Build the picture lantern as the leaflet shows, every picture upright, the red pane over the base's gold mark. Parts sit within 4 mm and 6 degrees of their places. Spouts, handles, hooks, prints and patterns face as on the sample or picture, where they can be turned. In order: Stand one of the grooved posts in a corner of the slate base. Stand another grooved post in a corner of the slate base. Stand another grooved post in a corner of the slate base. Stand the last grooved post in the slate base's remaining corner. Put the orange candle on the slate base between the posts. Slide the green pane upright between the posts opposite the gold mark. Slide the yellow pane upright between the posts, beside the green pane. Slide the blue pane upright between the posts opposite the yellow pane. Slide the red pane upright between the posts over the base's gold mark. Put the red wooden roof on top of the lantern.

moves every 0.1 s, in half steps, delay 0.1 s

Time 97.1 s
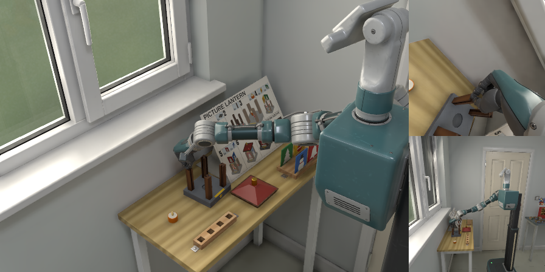C536 R472772582511598516420500560000t510542622i520545623m506543568r490541561l479540555e568716551

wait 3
R507518500i501506502
R509518501t502501499
hold
hold
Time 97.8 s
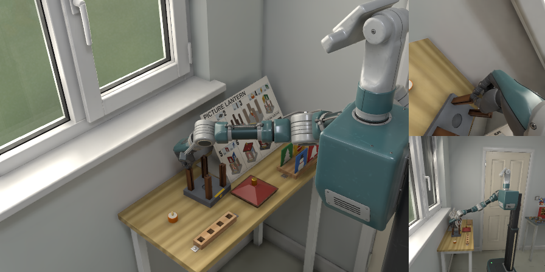C536 R472772582511598516420500560000t510542622i521545623m506543568r490541561l479540555e568716551

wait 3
R508510498
R508504498
R506496499
R504488498
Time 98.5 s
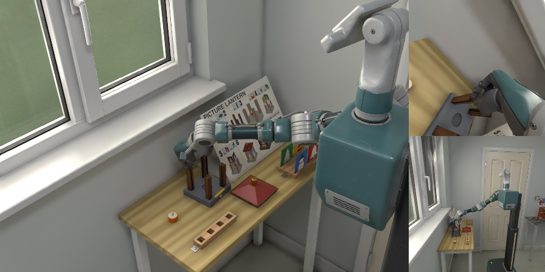C536 R472772583512598516420500560000t510542621i521546624m506543568r490541561l479540555e569716551

R502482497
R501478496t501506498i501495498
Rt502512496i502488495m500501499r500501499l500500499
Rt500492502i498505502m500500506r500499506l500499504
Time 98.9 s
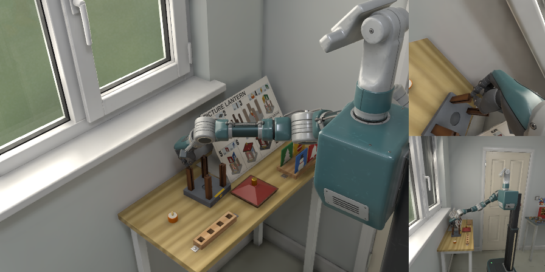C536 R473770583513598516420501560000t511543621i522550625m506543568r490541561l479540555e570715552

Rt500490503r500499506
Rt500488504
Rt501495502i496502501m500500502
Rt502499501i498500500
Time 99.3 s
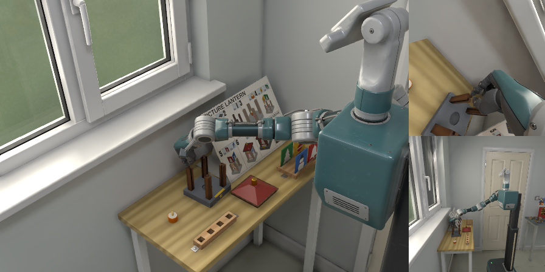C536 R473769583513598516420501560000t511537623i520553626m506543574r490540566l478539559e570715552

Ri499499500
Rt502502501i499499500
Rt501498501i499504500
Rt501492500i498511499
Rt501487500i497519500
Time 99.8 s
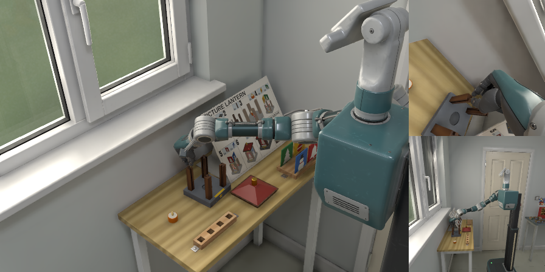C536 R473769583513598516420501560000t514535624i518555627m506543574r490540566l478539559e569715552

Rt501484500i497523500
Rt501483500i499519499
Ri499510499
Rt501494500
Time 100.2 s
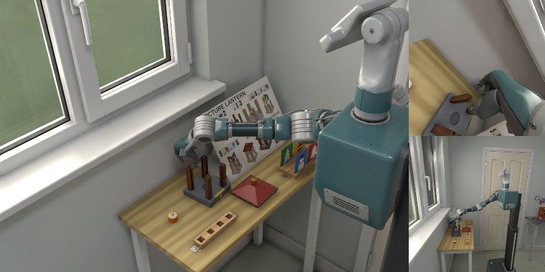C536 R473769583513598516420501560028t515518624i516578626m506543574r490540566l478539559e569715552

Rt500498500
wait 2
R499500494
R493506481499492502500
R489516463498482503500
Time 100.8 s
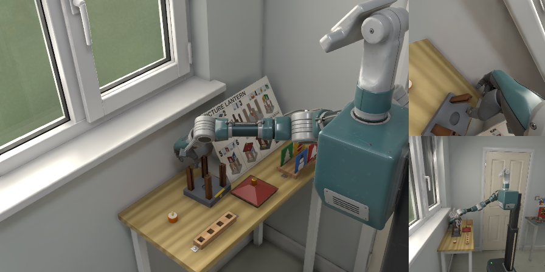C536 R472769582513598516420501560033t515514624i515580625m506543574r490540566l478539559e569715552

R481526446498474503500
R474532434498468503500
R469534428497466505500
R469534428495466504500
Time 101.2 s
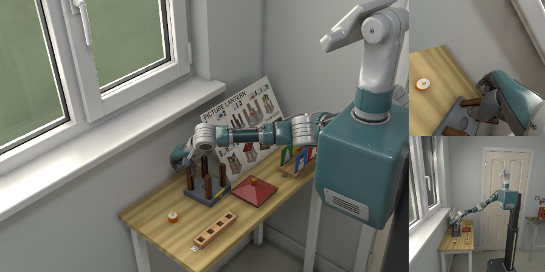C536 R468774573508598516411500546033t515514624i515580625m506543574r490540566l478539559e570718550

R470536429495466504500
R472538430495464504500
R472538430495466504500e480502484
R475538437495470504500e473498482
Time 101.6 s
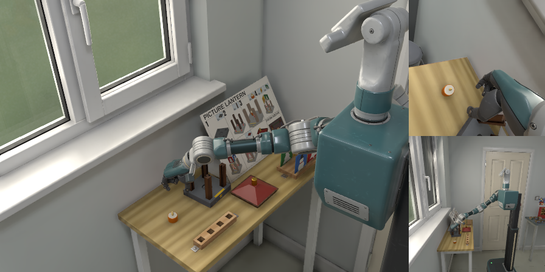C536 R462782558502599513402499522033t515514624i515580625m506543574r490540566l478539559e567720545

R483536454496478502500e477500480
R491534474497486501500
R496520488
R499506494
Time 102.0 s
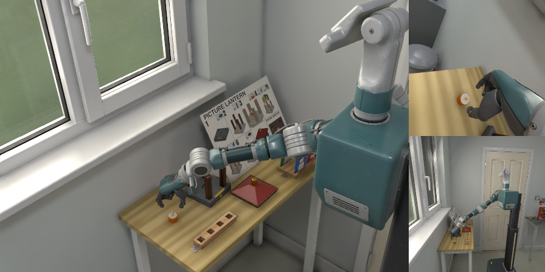C536 R458791548498599510400498505033t515514624i515580625m506543574r490540566l478539559e562721541

hold
hold
hold
R501514498
R501528498502500501500
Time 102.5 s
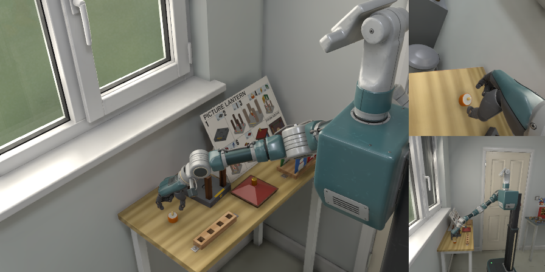C536 R457791548498599510400498505033t515514624i515580625m506543574r490540566l478539559e562721541

R502534497
R502530497
R501528498
R501524498
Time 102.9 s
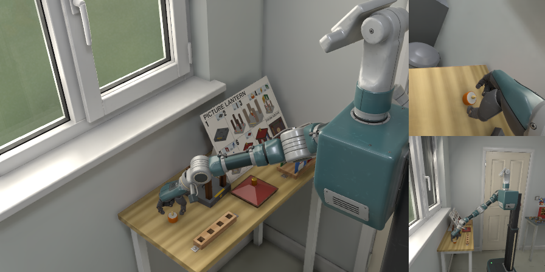C536 R458797548498599511400497505033t515514624i515580625m506543574r490540566l478539559e561722538

R501514498
R501504496
hold
hold
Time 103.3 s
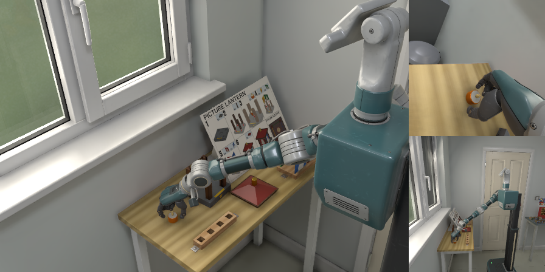C536 R457801548498599511400497505033t515514624i515580625m506543574r490540566l478539559e559722536

hold
Rt500506500i500495500
R499498497
Ri500495500
Rt500504500i500495500
Rt500503500i500495500
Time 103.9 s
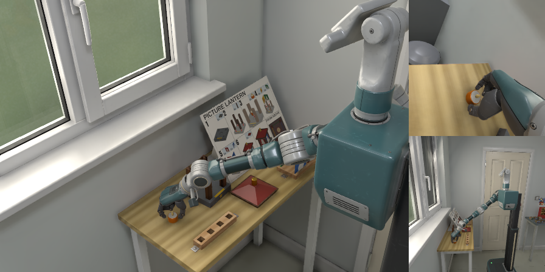C536 R457801548498599511400497505025t515519624i515575625m506543574r490540566l478539559e559722536

Rt500503500i500495500
Rt500504500i500494500
Rt500504500i500494500
Rt500500499i500498500
Rt500504499i500495498m500500499r500500499
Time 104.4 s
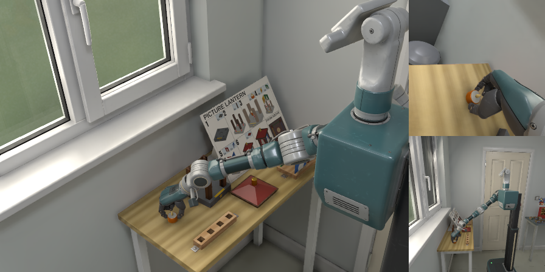C536 R457801548498599511400497505019t515522624i515569626m506543574r490540566l478539559e559722536

Rt500509498i501491497m500500497r500500497l501500497
Rt501509499i501492498
Rt501509499m500500497r500500497
Rm500500497r500500497l501501498
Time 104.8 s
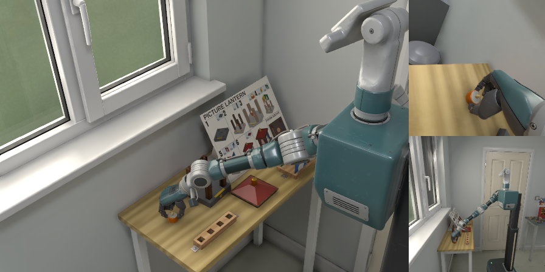C536 R457801548498599511400497505018t515523624i515568625m507543571r490540564l479539557e559722536

R502496497m500500497r500500497l501501498
R502476497i501492498m500500497r500500497l500500498
R504452501500502500500m500500497r500500497l500500498
R510426509500506500500
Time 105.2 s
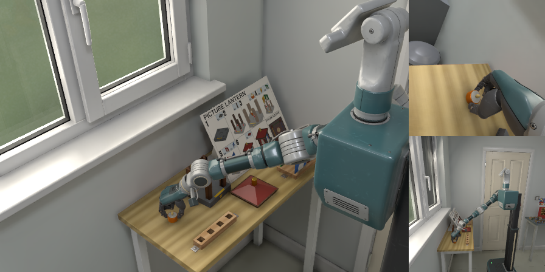C536 R457798548498599511400497505018t515523624i515568625m507543568r490540560l479540554e561722539

R520410521500512500500m500500497r500501497l500501498
R533410537500520500500
R546420550500526500500e549486550
R557438562500532500500m500501498r499501499l500501499
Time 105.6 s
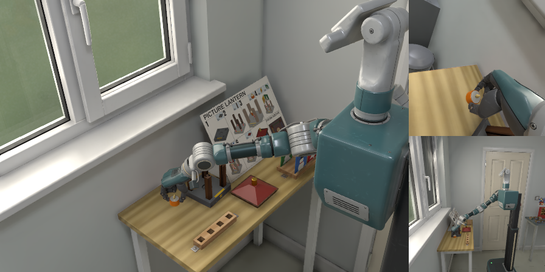C536 R463780555498599511401497516018t515523624i515568625m507544565r491541557l479541552e571720548

R563450571501536498500
R566462574499538497500
R566466574500538500500m500501499r500502499
R564470572500536500500
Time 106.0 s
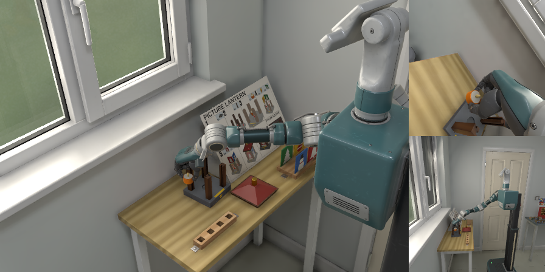C536 R476771570502599511409497541018t515523624i515568625m507545563r490541557l478542551e582719555

R561474567500534500500
R546492550501526498500
R529510529501516498500
R511512512501508498500
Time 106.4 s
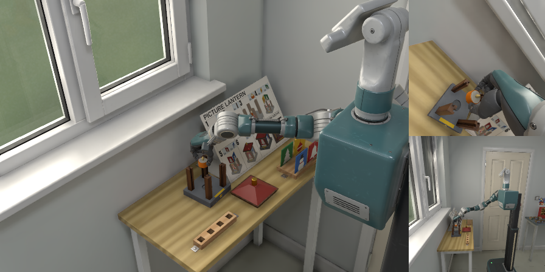C536 R486767582504599510419497559019t515523624i515568625m507545562r490543556l478542551e588719557

hold
hold
hold
hold
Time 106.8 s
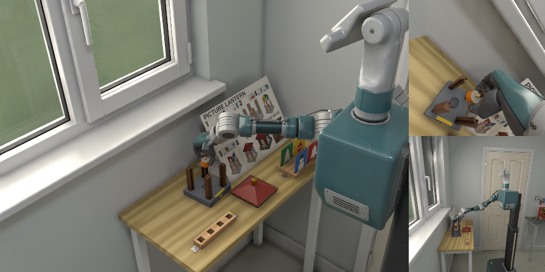C536 R488769584505599510421497561019t515523624i515568625m507545562r490543556l478542551e589719557

R501516496498502499500
R499534497496502495500e489502495
R499552497e487506491
R498558499e490510486
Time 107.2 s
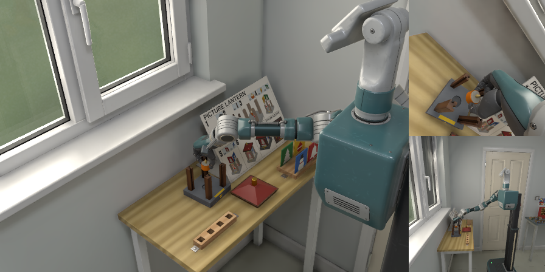C536 R488773584507599509422500562019t515523624i515568625m507545562r490543556l478542551e587720556

R501564496e492516483
R502562497
R502554497
R499542497
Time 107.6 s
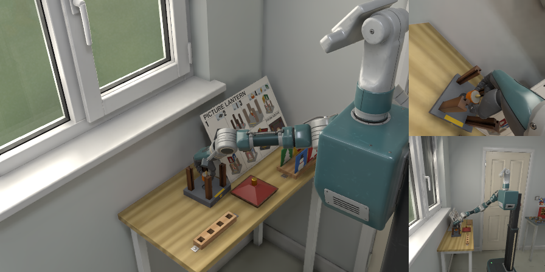C536 R488788584507599508422500562019t515523624i515568625m507545562r490543556l478542551e585723552

R499534497
R501528498
hold
R501504498
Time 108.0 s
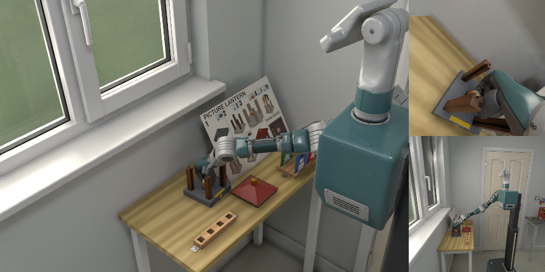C536 R488794584507599508422500562019t515523624i515568625m507545562r490543556l478542551e584725550

hold
hold
hold
R499502497
R499506497
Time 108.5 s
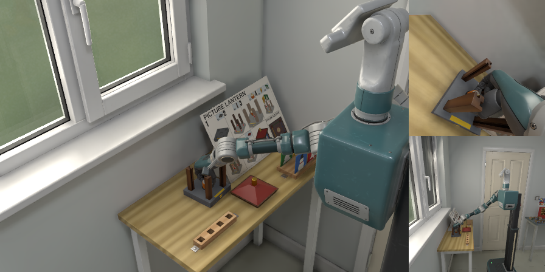C536 R488794584507599509422500562019t515523624i515568625m507545562r490543556l478542551e584725550

R501510496502502501500
R502510497
hold
hold
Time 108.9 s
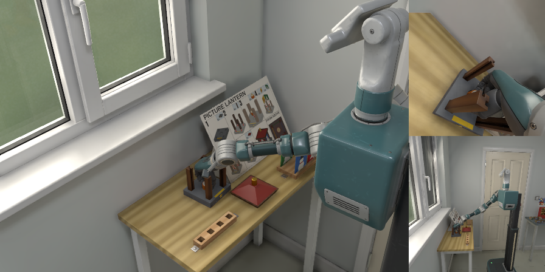C536 R488796584507599509422499563019t515523624i515568625m507545562r490543556l478542551e583726549

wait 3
R499500497t500504499i501496499
Rt500501500i500499500
Rt500499500i500501500
Rt500498500i500502500
Rt500498500i500502500
Rt500497500i500503500
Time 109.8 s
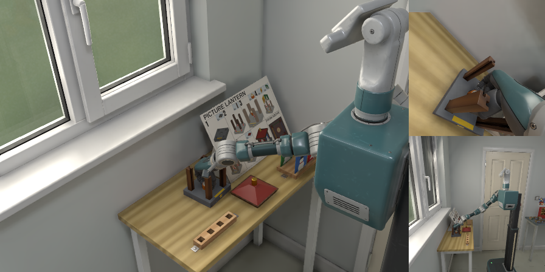C536 R488797584507599509422499563022t515521624i515570625m507545562r490543556l478542551e583726549

Rt500496500i500506500m500499504r500498503l500499501
Rm500498507r500497504l500498505
Ri500504500m500499508r500499505l500499504
Rm500499507r500499503l500499503
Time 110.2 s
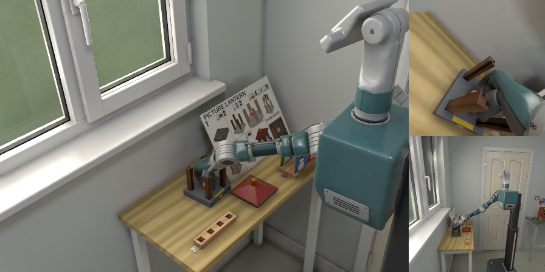C536 R488797584507599509422499563028t515517624i515576625m507543569r490541560l478540555e583726549

Rm500500505r500500502l500500502
Rr500500502
Rr500500502l501500502
Rr500500502
R501488498m500500501r500500502l501500502
